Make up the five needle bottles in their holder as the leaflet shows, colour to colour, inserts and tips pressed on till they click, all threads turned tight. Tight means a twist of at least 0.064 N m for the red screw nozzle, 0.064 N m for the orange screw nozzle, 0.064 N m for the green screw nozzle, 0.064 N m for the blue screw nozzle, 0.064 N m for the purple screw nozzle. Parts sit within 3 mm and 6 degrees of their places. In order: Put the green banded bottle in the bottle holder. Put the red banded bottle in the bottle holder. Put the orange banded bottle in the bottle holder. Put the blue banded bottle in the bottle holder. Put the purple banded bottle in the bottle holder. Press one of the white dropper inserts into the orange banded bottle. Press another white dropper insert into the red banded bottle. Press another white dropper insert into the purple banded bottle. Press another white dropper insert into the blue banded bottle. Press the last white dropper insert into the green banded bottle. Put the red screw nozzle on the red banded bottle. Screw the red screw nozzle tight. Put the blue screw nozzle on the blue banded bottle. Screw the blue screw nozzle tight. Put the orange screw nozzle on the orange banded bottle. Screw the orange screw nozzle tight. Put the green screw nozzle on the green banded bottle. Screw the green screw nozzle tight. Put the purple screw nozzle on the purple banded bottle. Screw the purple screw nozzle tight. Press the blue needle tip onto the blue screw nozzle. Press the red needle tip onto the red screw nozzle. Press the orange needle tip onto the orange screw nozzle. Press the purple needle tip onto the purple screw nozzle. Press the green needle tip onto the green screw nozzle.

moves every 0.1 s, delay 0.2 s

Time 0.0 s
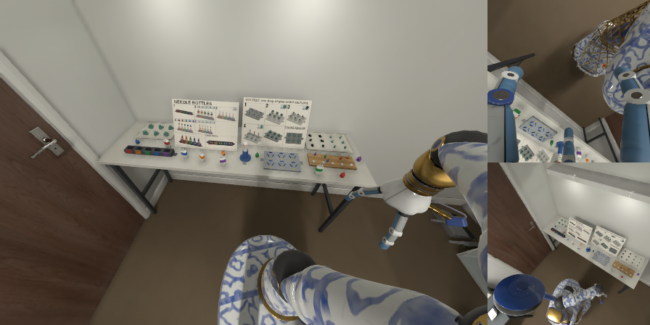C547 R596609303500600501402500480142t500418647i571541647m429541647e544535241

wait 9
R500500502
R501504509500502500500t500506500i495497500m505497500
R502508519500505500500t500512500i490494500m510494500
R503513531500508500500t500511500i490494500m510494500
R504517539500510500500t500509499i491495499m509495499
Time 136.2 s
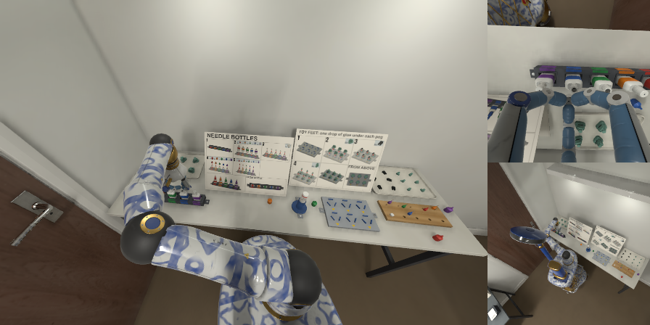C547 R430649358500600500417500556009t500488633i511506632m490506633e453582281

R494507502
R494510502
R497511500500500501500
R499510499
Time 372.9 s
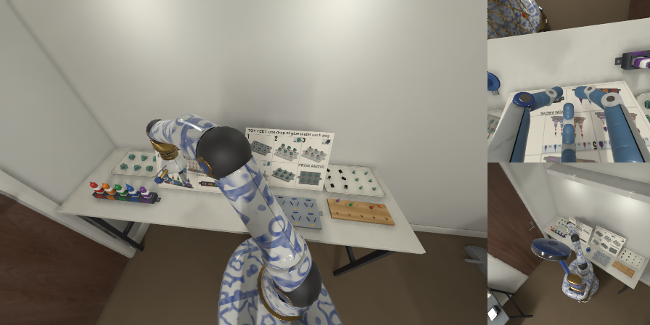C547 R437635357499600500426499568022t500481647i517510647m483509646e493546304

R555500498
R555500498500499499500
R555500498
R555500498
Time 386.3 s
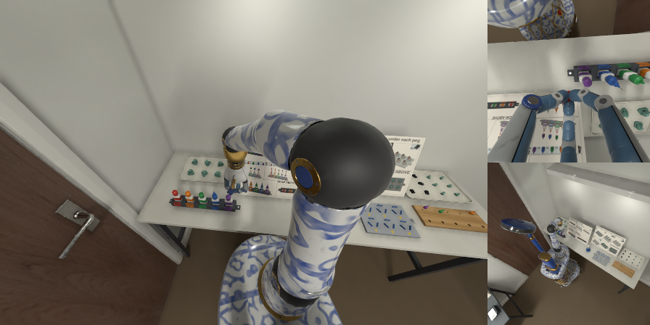C547 R491634345501600500423501563003t500491645i508505646m491505645e524531284

R446501510500500501500
R445501510
R445502511500500501500
R445503511
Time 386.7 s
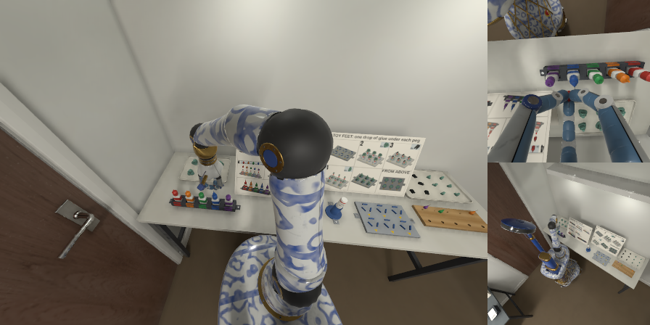C547 R464634350501600500422501563003t500491645i508505646m491505645e512537299

R445504511
R447505510
R452507509
R458508509
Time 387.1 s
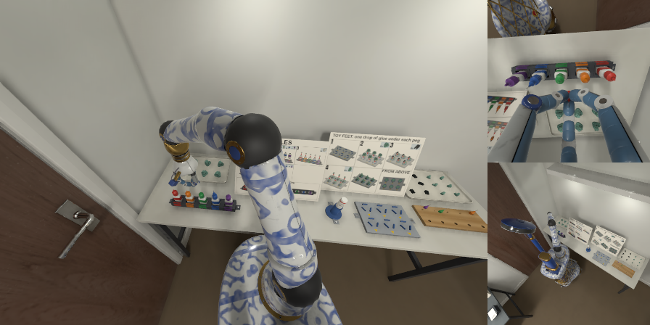C547 R443634354501600500422501563003t500491645i508505646m491505645e501544307

R468509507500500501500
R480509504
R490506502
hold
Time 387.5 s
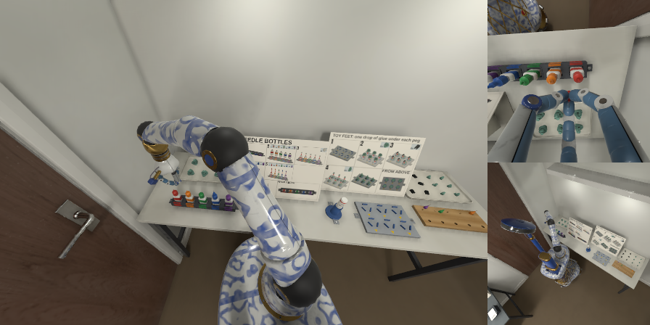C547 R425638358501600499422501563003t500491645i508505646m491505645e489555314

hold
Rm504497498
R500500500
R498504497
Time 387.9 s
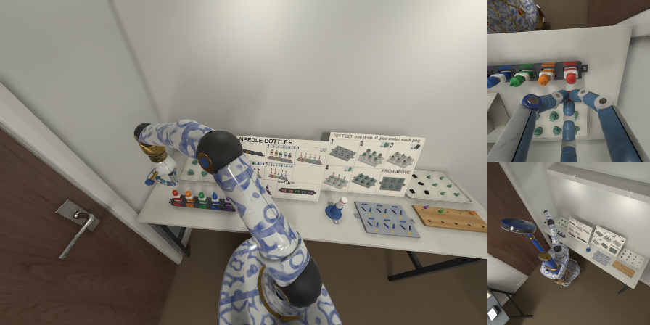C547 R422639358500600500422500563003t500491645i508505646m491505645e487557315

R496508494
R496511495
R498512498
R500511499
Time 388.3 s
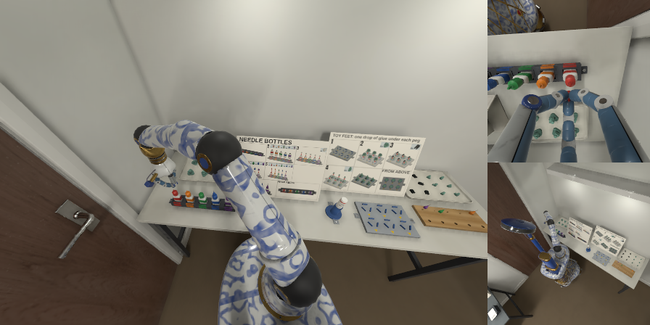C547 R421641357500600500422500563003t500491645i508505646m491505645e486558314

R500509499
R500505500
R500502500
hold
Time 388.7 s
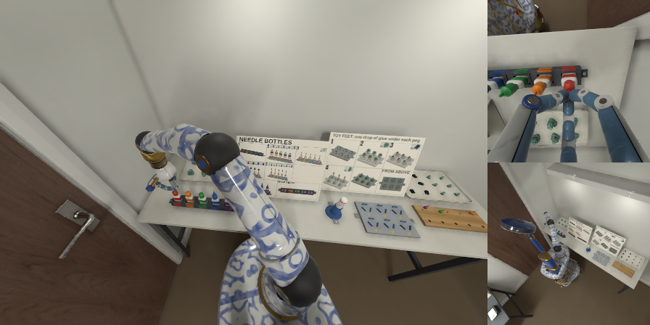C547 R421646356500600500422500563003t500491645i508505646m491505645e485559315

hold
R500503500
R500506500
R500507500
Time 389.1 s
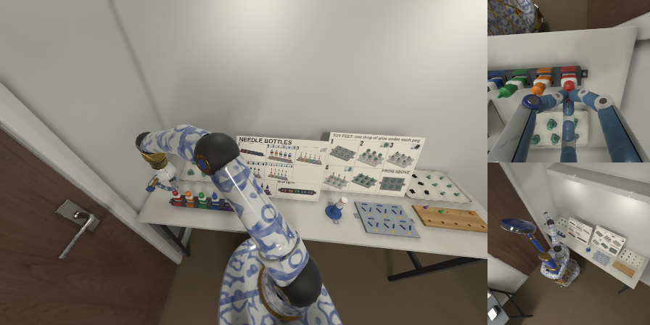C547 R421646356500600500422500563003t500491645i508505645m491505645e485559315

R500509500
R501510500500500500500
R501510500
hold
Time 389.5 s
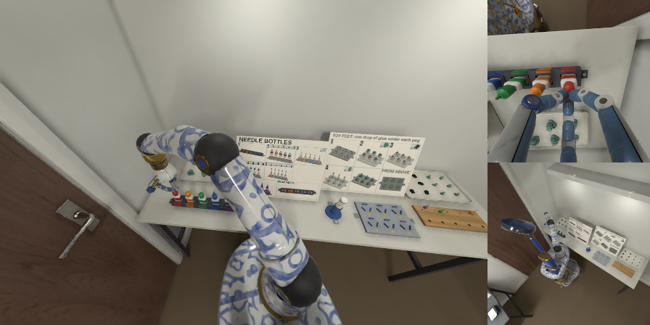C547 R420648356500600500422500563003t500491645i508504645m491505645e485559316

R500507500
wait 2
R500501501
R500495501i495499498
R500493500
